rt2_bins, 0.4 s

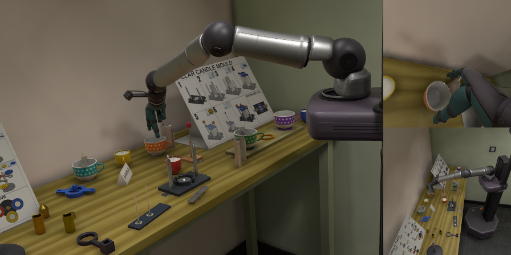R 748 -135 94, -1 0 -100, 59 -81 -1, 96, tips 15 -12 123, 24 105 124, 6 106 126, -10 40 66, -21 39 60. Base. Camera -2 1327 590, 36 -89 -29, -93 -35 -10

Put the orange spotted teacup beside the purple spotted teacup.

0 128 128 105 128 129 124 0 128 128 128 128 128 128 128 128 128 128 128 128 128 128 128 128 128 128
